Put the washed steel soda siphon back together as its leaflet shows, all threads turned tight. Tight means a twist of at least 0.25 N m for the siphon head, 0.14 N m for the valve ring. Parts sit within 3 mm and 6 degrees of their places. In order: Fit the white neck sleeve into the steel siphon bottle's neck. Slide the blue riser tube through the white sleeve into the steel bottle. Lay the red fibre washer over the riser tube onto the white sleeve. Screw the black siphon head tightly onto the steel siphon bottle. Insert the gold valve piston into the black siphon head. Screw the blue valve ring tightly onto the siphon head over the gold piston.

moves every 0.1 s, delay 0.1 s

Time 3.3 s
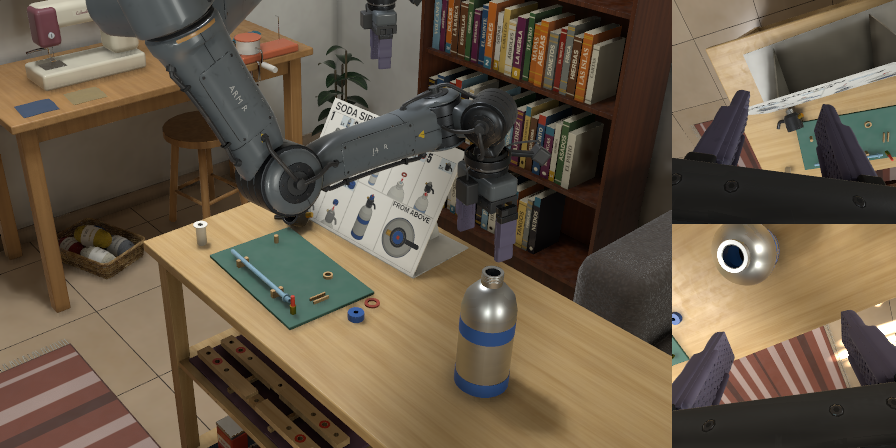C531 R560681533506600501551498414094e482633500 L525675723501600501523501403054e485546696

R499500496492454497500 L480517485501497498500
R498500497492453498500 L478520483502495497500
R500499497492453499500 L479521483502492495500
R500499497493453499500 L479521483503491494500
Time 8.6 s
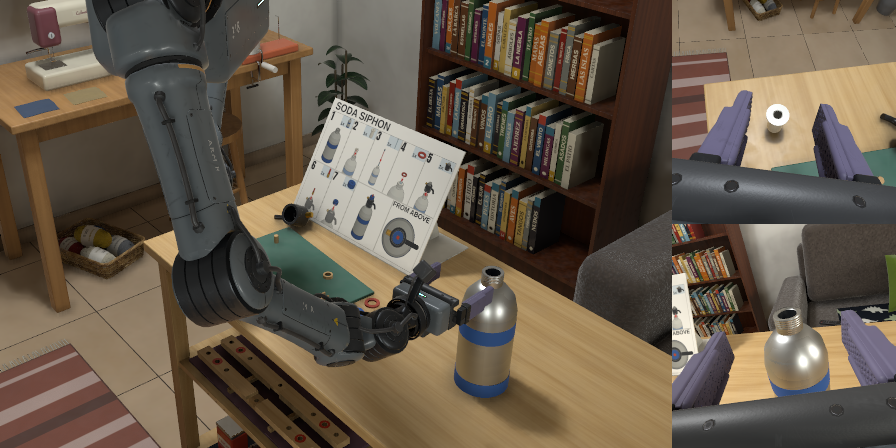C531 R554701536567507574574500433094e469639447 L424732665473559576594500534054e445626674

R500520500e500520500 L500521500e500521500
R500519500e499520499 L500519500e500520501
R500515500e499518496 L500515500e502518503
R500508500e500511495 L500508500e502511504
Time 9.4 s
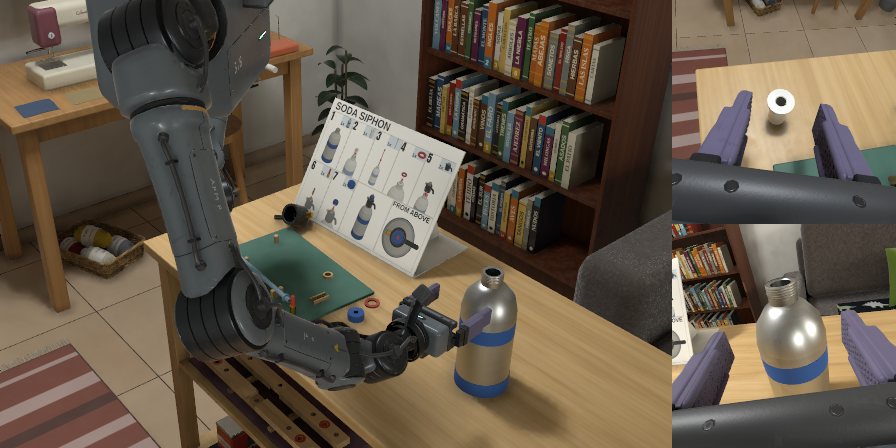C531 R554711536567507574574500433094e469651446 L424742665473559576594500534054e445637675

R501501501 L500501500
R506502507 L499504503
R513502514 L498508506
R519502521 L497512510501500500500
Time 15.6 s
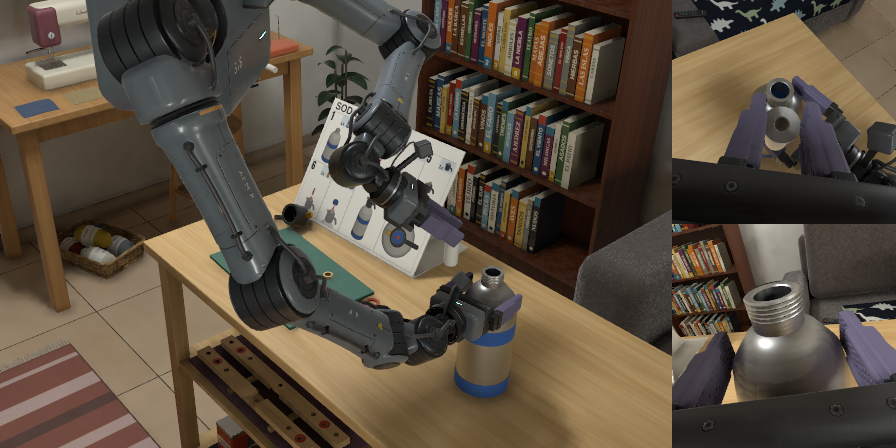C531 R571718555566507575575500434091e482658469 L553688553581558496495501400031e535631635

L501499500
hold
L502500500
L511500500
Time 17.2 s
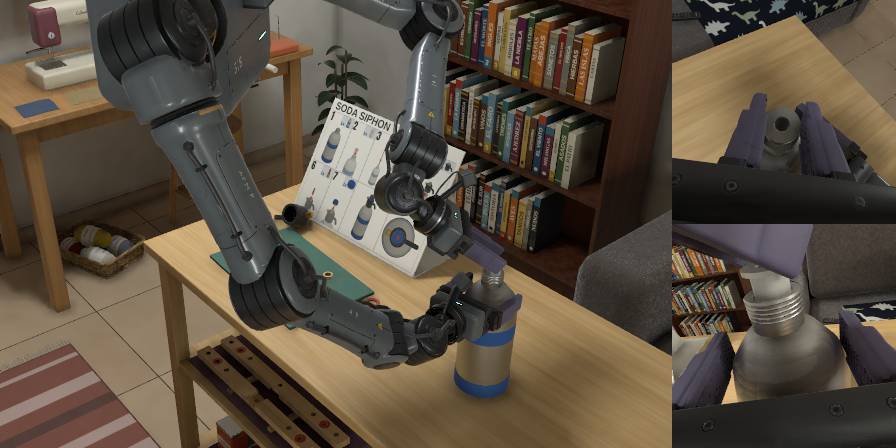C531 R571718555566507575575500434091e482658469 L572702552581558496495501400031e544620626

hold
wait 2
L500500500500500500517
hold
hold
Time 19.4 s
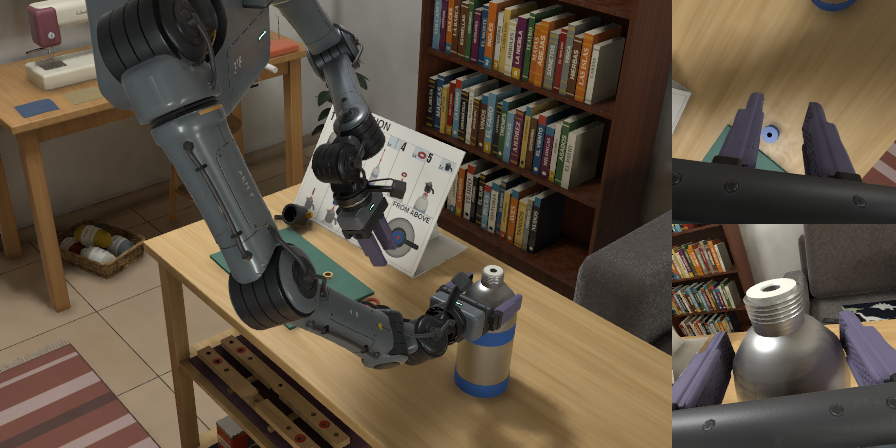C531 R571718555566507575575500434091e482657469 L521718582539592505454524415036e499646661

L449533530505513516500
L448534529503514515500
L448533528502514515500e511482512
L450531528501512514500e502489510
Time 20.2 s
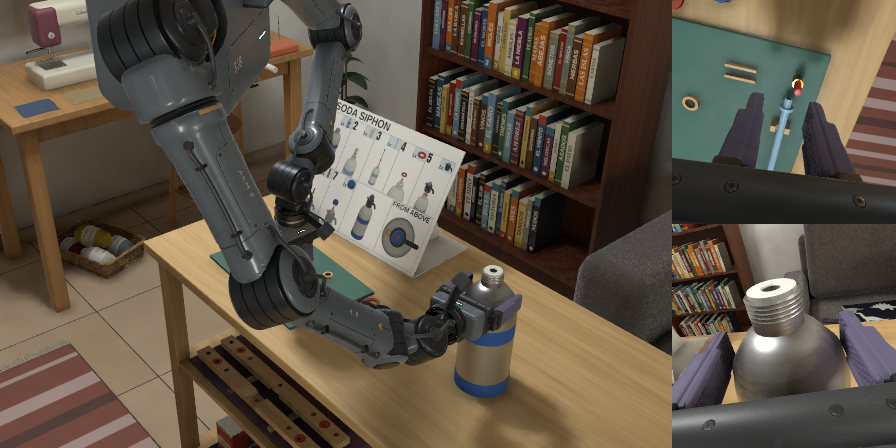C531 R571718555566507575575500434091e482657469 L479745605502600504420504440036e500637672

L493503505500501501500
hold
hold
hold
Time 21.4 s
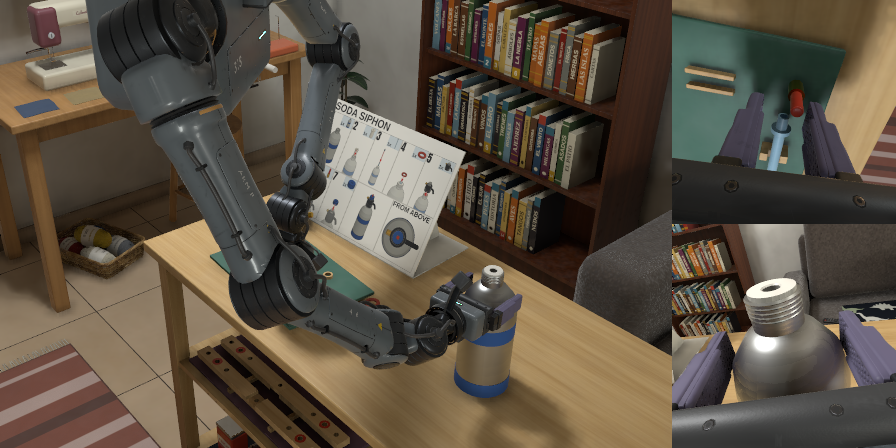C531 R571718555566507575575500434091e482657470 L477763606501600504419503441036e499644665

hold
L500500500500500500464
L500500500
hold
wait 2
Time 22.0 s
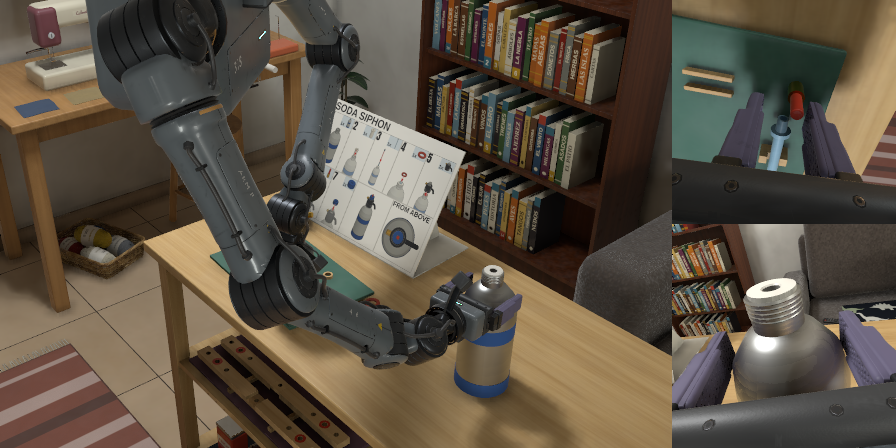C531 R571718555566507575575500434091e482657470 L477763606501600504419503441036e499644664

hold
hold
hold
hold
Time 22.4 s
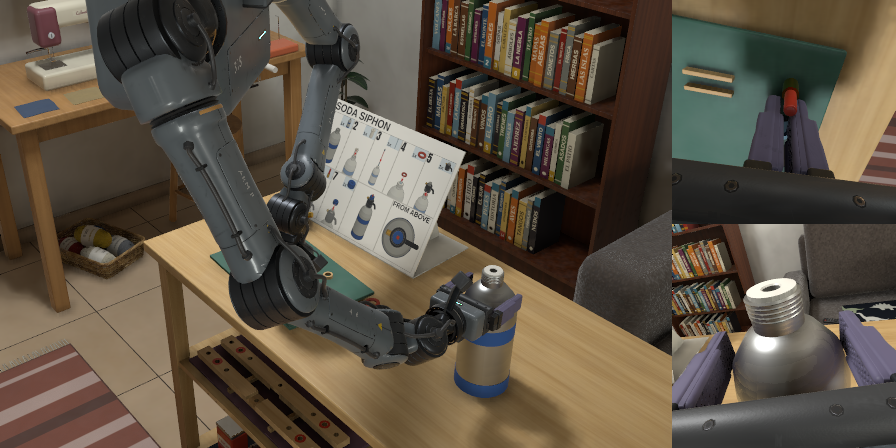C531 R571718555566507575575500434091e482657470 L477763606501600504419503441009e499644664

hold
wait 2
L500488500
L502475501499500500500
L510467505497500500500
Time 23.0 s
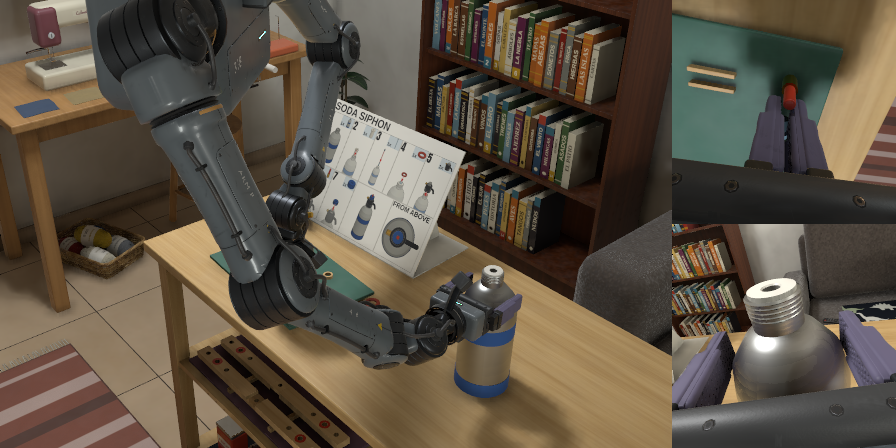C531 R571718555566507575575500434091e482657470 L477757607501600503419503441009e499641667

L519462508494501500500
L529456511489501500500
L536453511484502499500
L540452509481502498500
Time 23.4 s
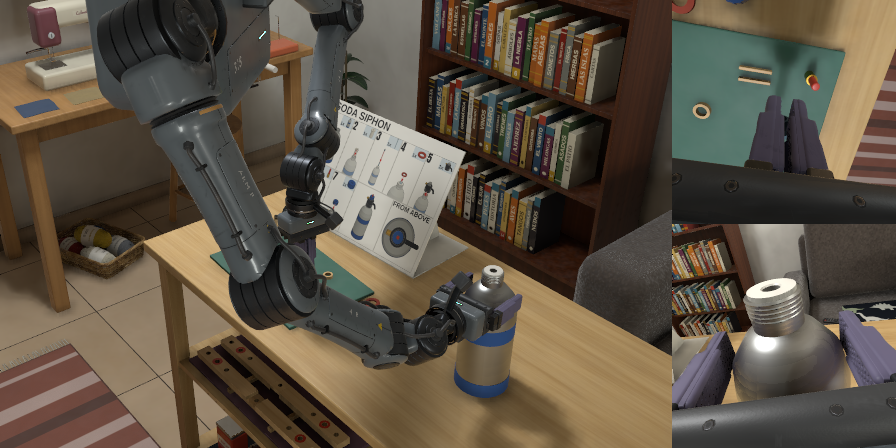C531 R571718555566507575575500434091e482657469 L489739611502599488418494443009e500622682

L542451506480502498500
L542450504479502497500
L543450501479502496500
L543450497480503495500
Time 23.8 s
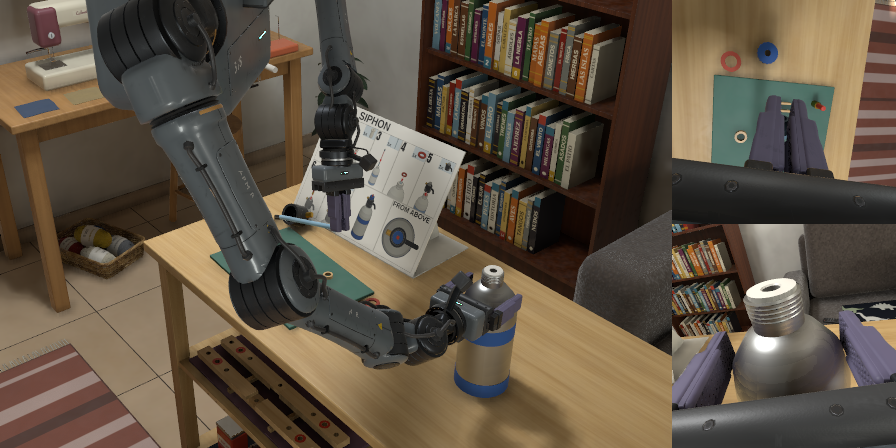C531 R571718555566507575575500434091e482657469 L505720613505592462416483448009e494604692

L543450494480502494500
L543449491480501493500
L543448488480501492500
L542449484480501491500
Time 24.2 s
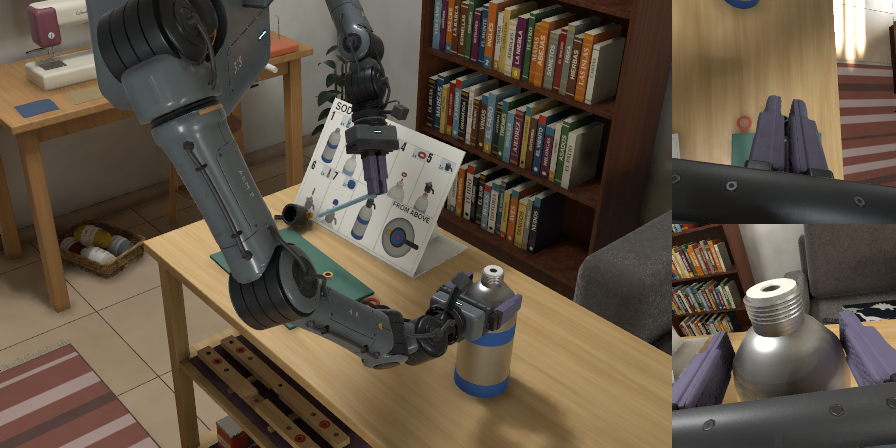C531 R571718555566507575575500434091e482657469 L526694609513574434413477457009e485587696

L541449480481501491500
L540449476482500490500
L539449473482500489500
L536451469483499489500
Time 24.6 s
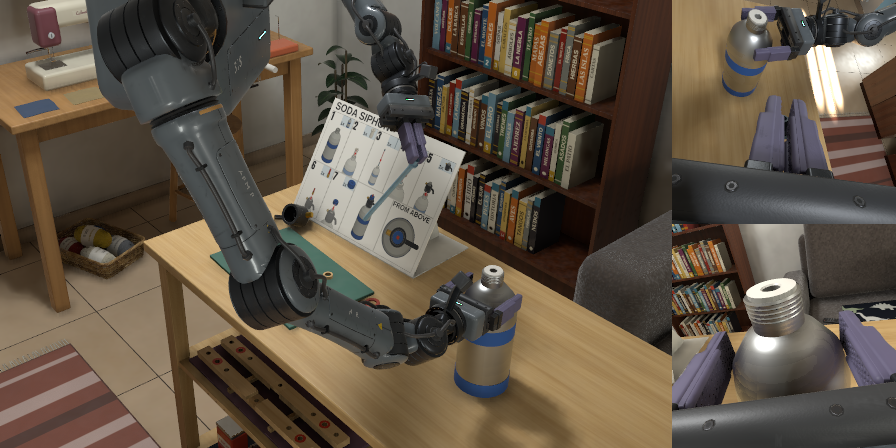C531 R571718555566507575575500434091e482657469 L541675601521554419409479463009e485585697

L535452465484498488500
L532454461485498488500
L531455457486497487500
L528458453487496487500
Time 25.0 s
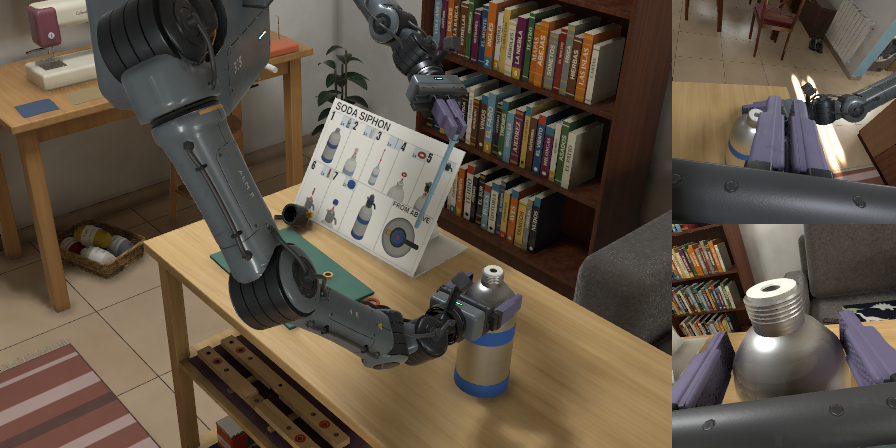C531 R571718555566507575575500434091e482657470 L556654585530529409407488465009e490589695

L525462451488496488500e533524484
L522469449489496489500
L519476449491496489500
L512491457495497494500
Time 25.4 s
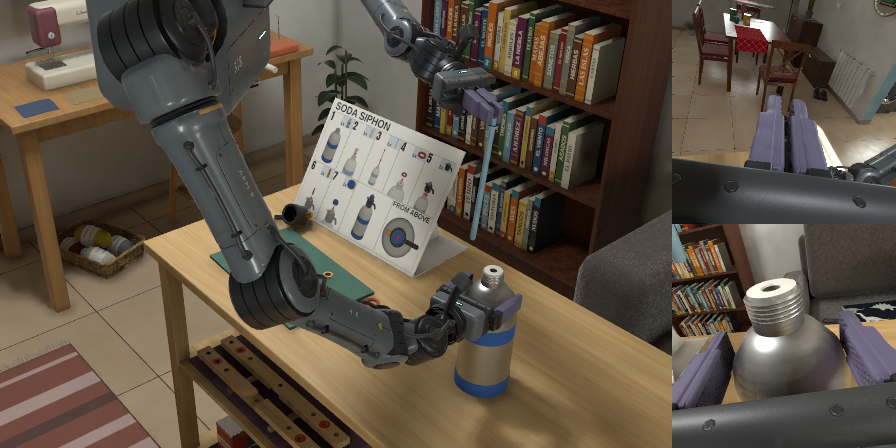C531 R571718555566507575575500434091e482657470 L567638563538507408408498462009e504600689

L507505469498499498500
L503517484
L501521495
L499514501
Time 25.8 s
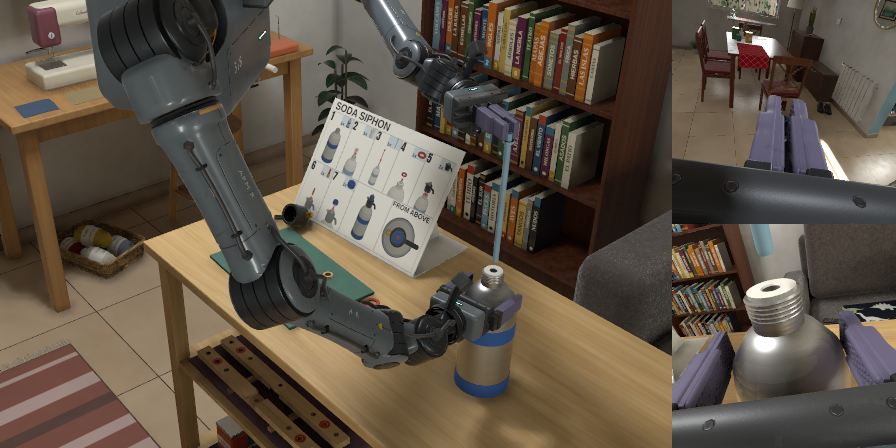C531 R571718555566507575575500434091e482657470 L570642551540502408408500460009e514611679

hold
L500501500
hold
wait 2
L500504500
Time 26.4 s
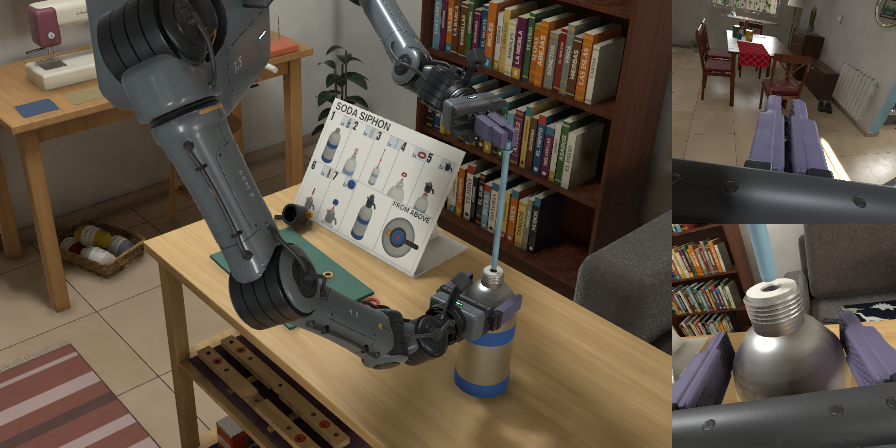C531 R571718555566507575575500434091e482657470 L570644551540502408408500460009e514612679

L500508501
L500509501
L500509500
L500506500
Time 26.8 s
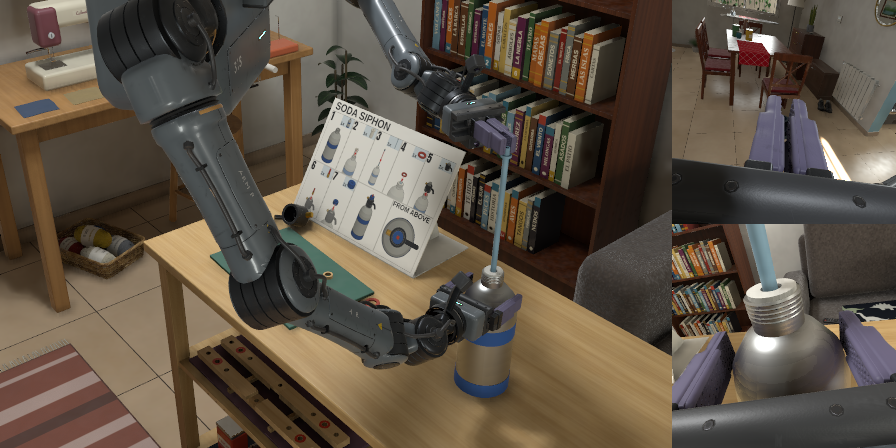C531 R571718555566507575575500434091e482657470 L570647552540502408408500460009e514613679

hold
hold
L500509500
L500519500
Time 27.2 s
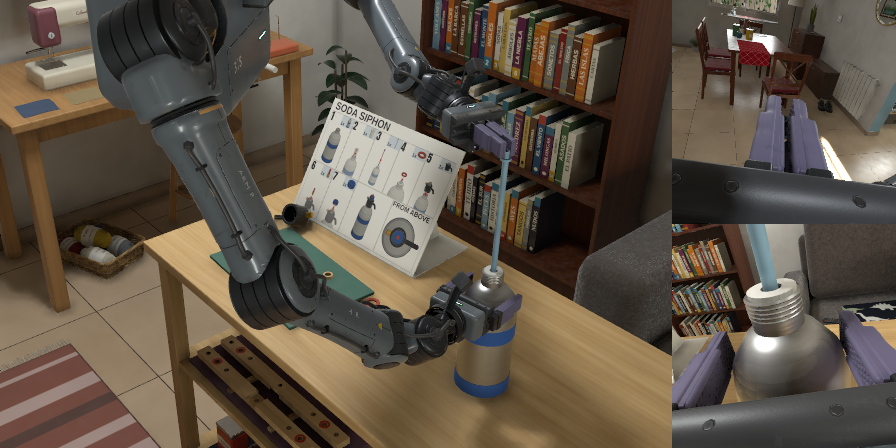C531 R571718555566507575575500434091e482657469 L570649552540502408408500460009e514614678

L500529500
L500535500
L500541500
L500543500e503519486
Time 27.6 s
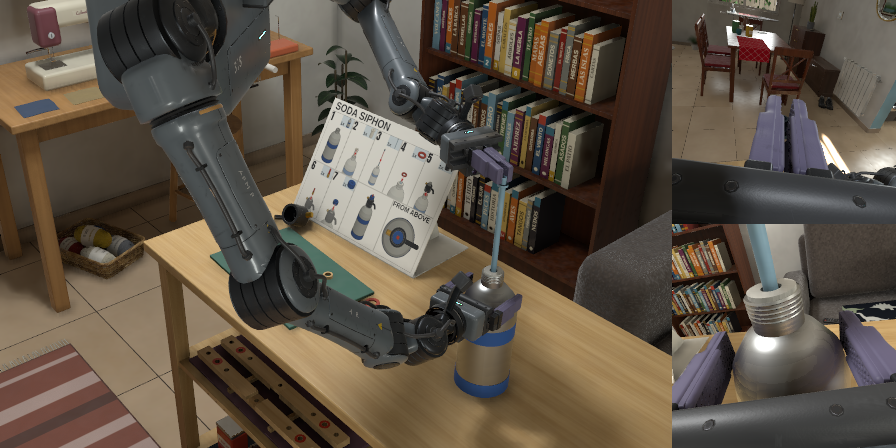C531 R571718555566507575575500434091e482657470 L570662552540502408408500460009e514619675

L500544500
L500544500
L500544501
L500543501
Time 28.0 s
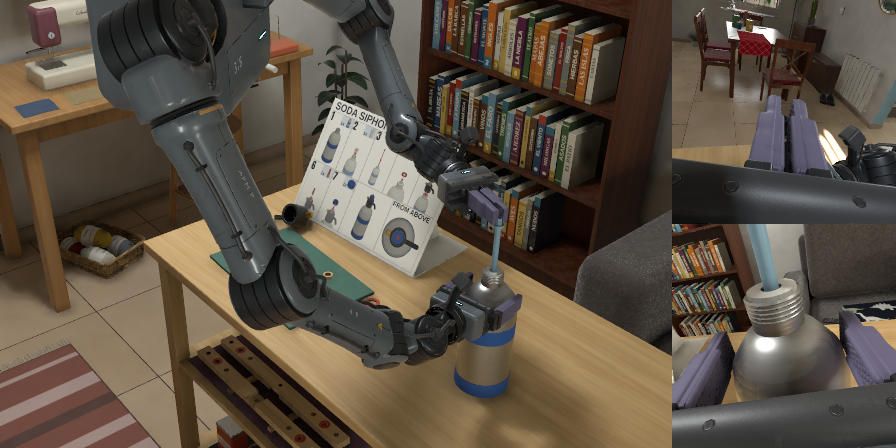C531 R571718555566507575575500434091e482657469 L570684552540502408408500460009e514631666

L500540500
L500534500
L501525500
L501517500
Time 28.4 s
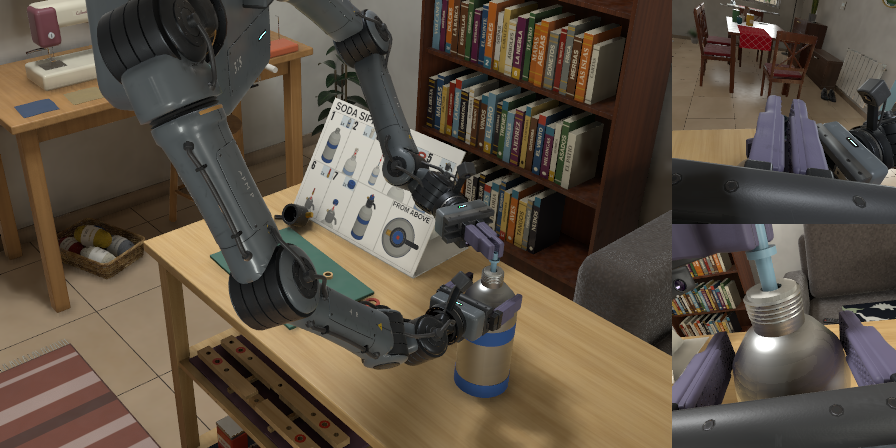C531 R571718555566507575575500434091e482657469 L570698552540502408408500460009e513638660

L500509500
L500503500
hold
hold
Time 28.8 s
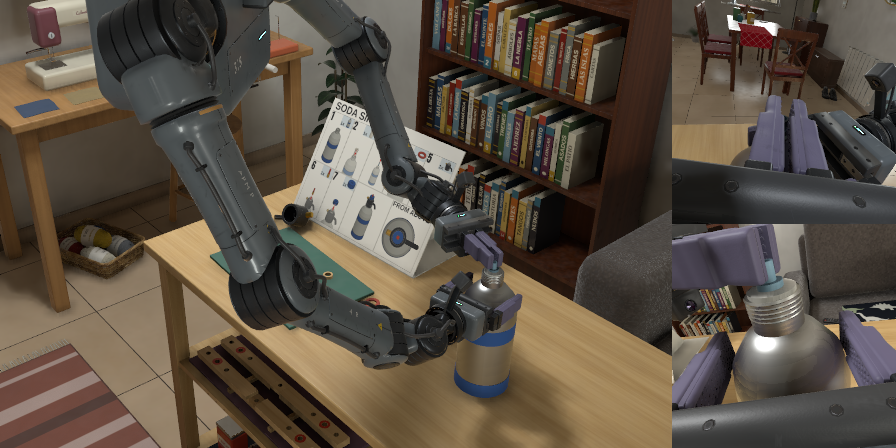C531 R571718555566507575575500434091e482657469 L570701552540502408408500460009e512641658

L500500500500500500521
hold
hold
hold
hold
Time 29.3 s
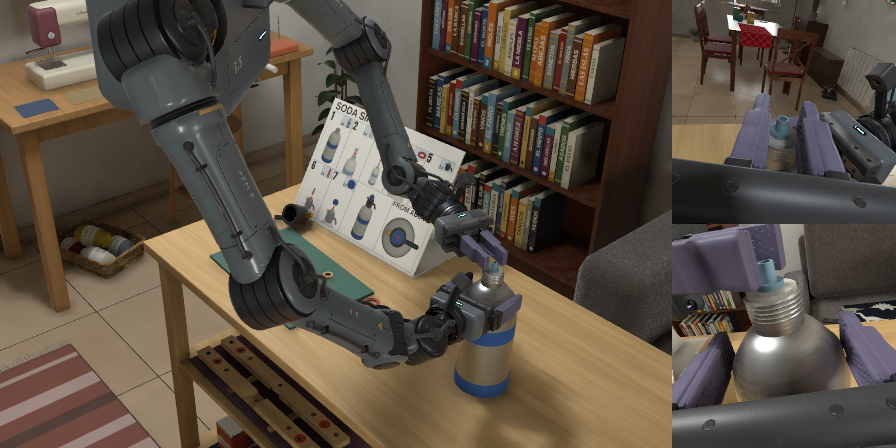C531 R571718555566507575575500434091e482657469 L570701552540502408408500460030e512641658

hold
L499499502
L496495509501499500500
L491492518502498500500
L483500527505497502500
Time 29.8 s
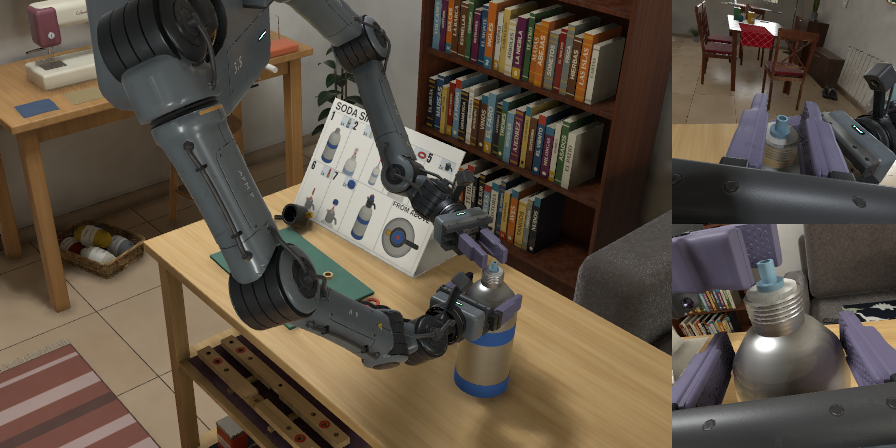C531 R571718555566507575575500434091e482657469 L569700553540503409409500460030e512640660

L476512534508494504521
L471525538510492504500
L468534539511492505500
L466538539512492506500e483495514
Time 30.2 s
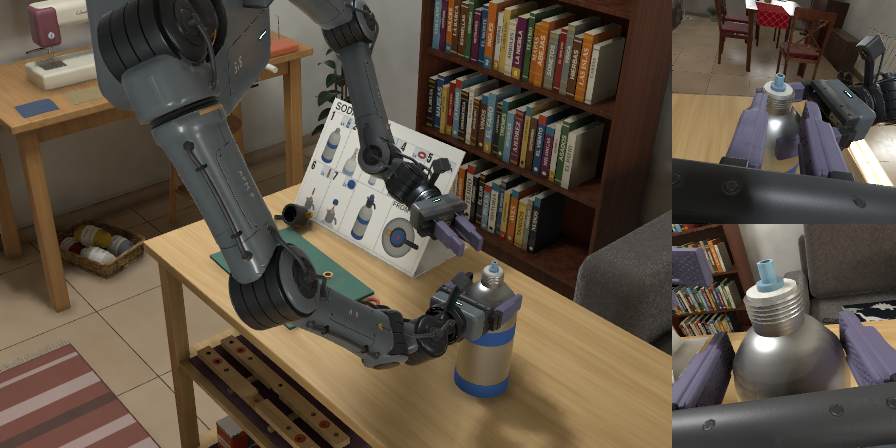C531 R571718555566507575575500434091e482657469 L558707570549517414413502451030e503634672

L467540538512491507500
L467540537512491508500
L466540537512491508500
L466540538511491509500
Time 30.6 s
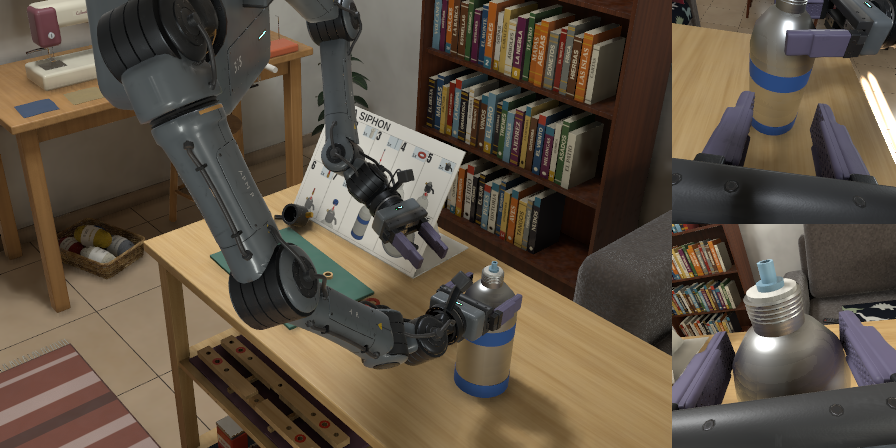C531 R571718555566507575575500434091e482657470 L545722584555535425419502441051e498633676

L465539538511491510500
L465537540511491510500
L464536540510491510500
L466532537508492509500
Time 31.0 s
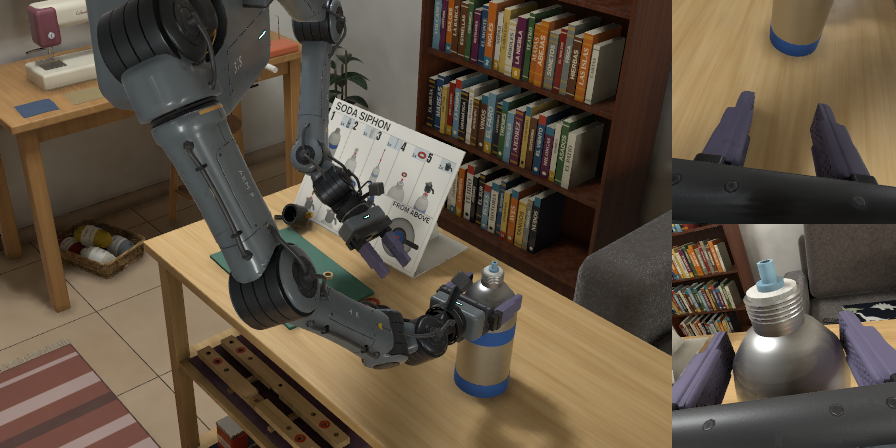C531 R571718555566507575575500434091e482657470 L529739602558555440427502431051e490634678

L469527533507493508500
L477520526505496506500
L484513517502498504500
L492507508
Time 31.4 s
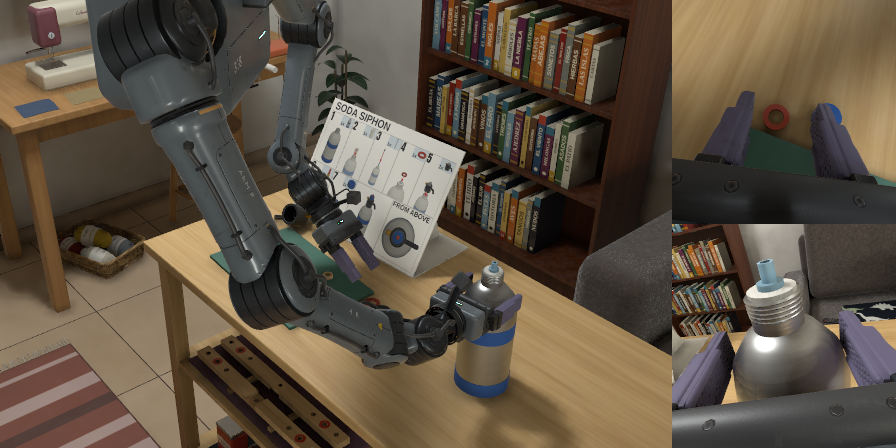C531 R571718555566507575575500434091e482657470 L516751616556567452434501425051e484635679

hold
L501500500
hold
hold
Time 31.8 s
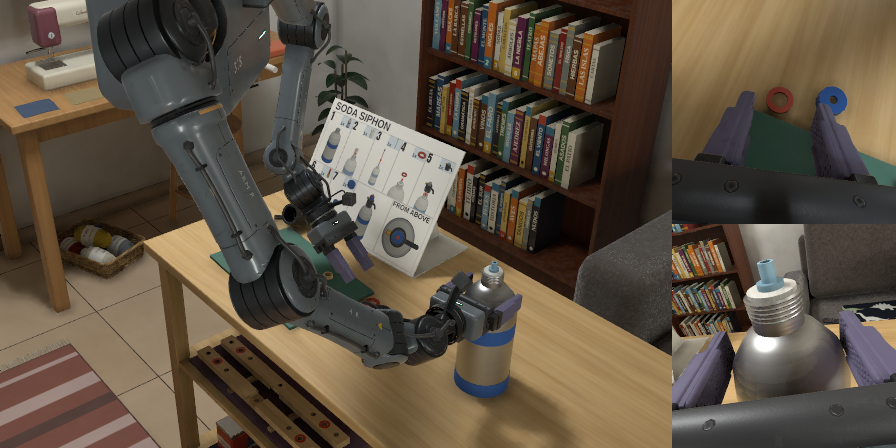C531 R571718555566507575575500434091e482657470 L514753618555568453435500424051e484636678

hold
L505509496e504508493
L510518492e505515486
L513522488
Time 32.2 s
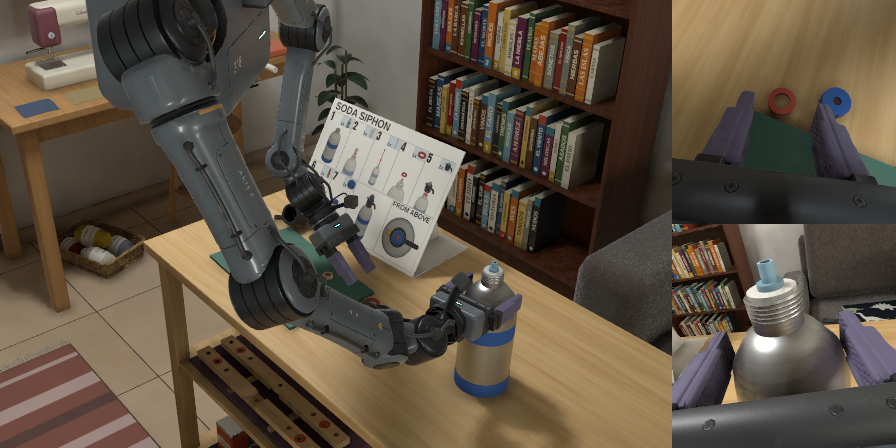C531 R571718555566507575575500434091e482657469 L516755617556568453435500424051e484637677

L513523488
L513519489
L510513492
L505507496
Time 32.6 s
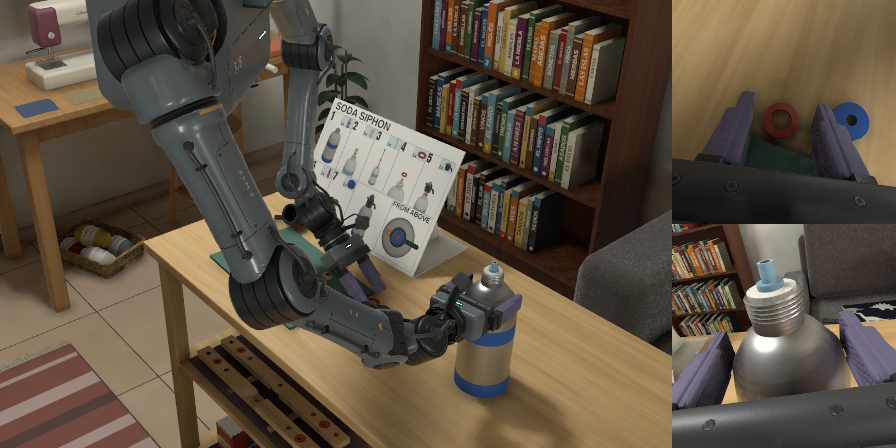C531 R571718555566507575575500434091e482657470 L522765612556568452435500424051e486646668

L501503499
L500501500
hold
L500500499501500500460
L500500499501500500460
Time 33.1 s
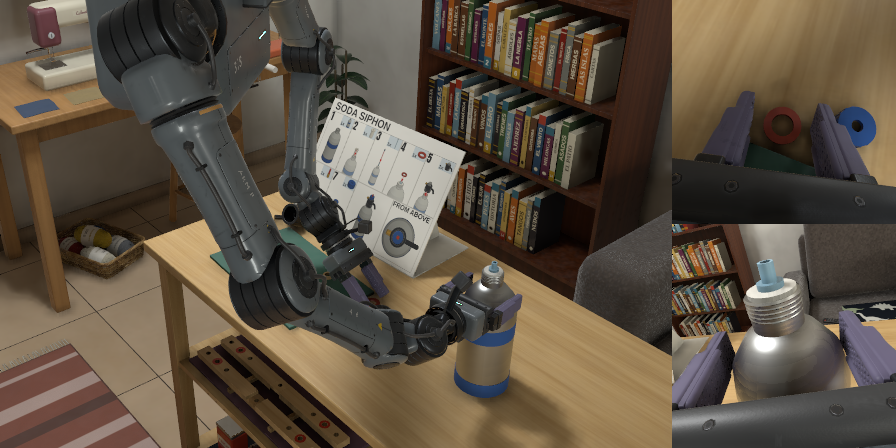C531 R571718555566507575575500434091e482657470 L522766612555568452435500424050e486647668

L500500500500500500460
hold
L500500500500500500460
hold
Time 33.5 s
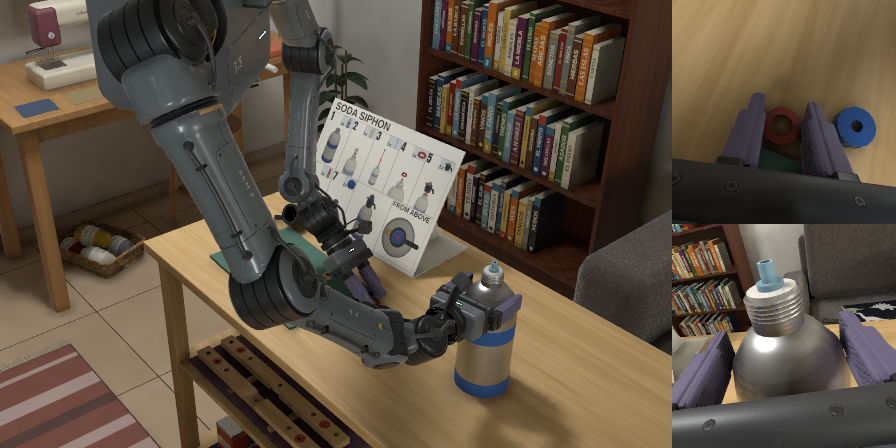C531 R571718555566507575575500434091e482657470 L522765612556569453435501424032e486647668

hold
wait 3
L501488499
L503474496500499500500
L510462488500499501500
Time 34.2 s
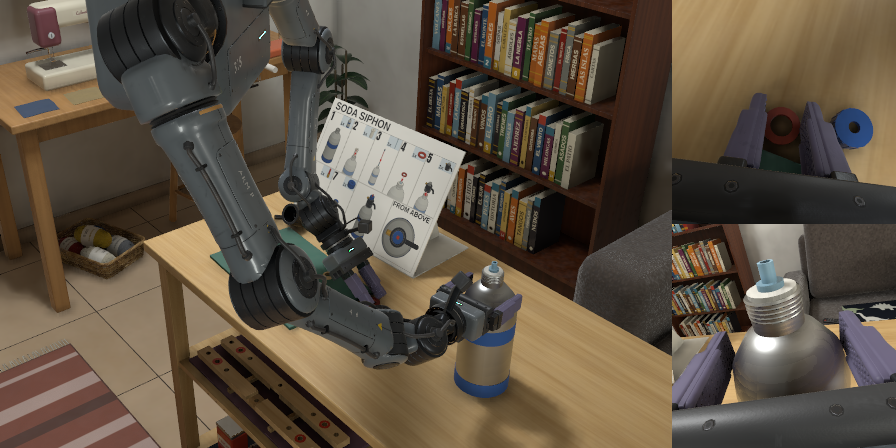C531 R571718555566507575575500434091e482657470 L522762611556569453435501424032e487643671

L518455476500499501500
L525453467501498501500
L527455462501498501500
L529455459500498501500
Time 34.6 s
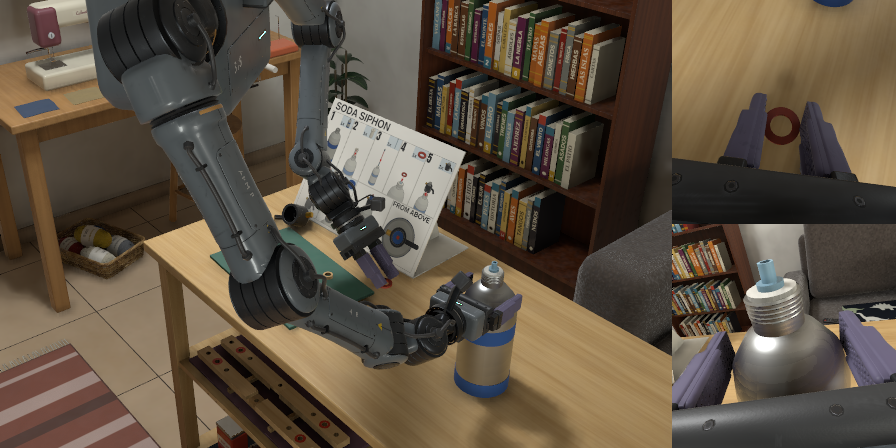C531 R571718555566507575575500434091e482657470 L531742600556570456437501422032e493634677

L529456459500498501500
L529456459500497500500e519496494
L528455459
L528454459499498499500
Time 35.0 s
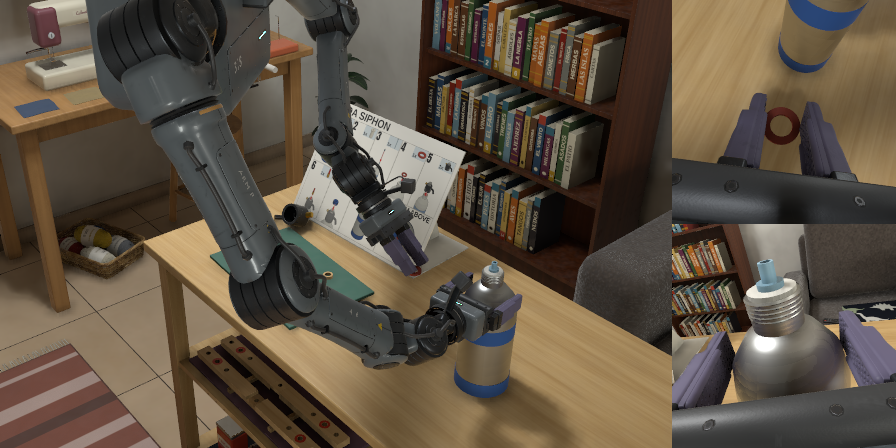C531 R571718555566507575575500434091e482657470 L542725584557571458440500420032e499632676

L527454461499497499500
L525456465499498499500
L522460469499499499500
L517469476499499499500
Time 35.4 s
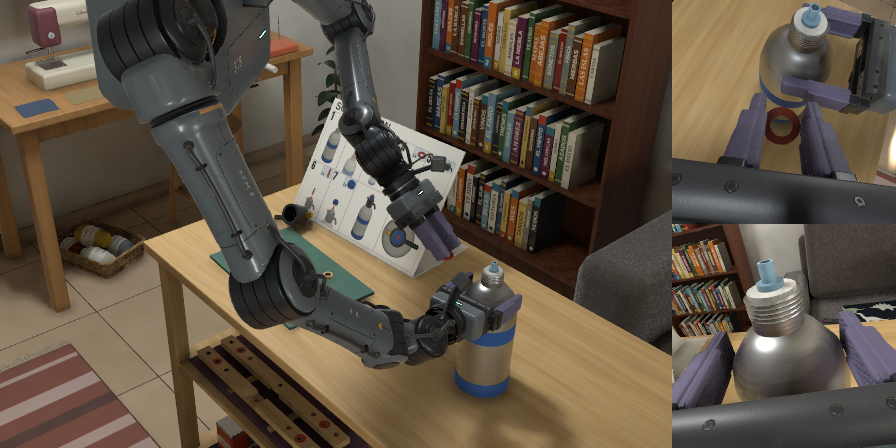C531 R571718555566507575575500434091e482657470 L554705567559569459443500418032e507632671

L512479484
L506489492
hold
hold
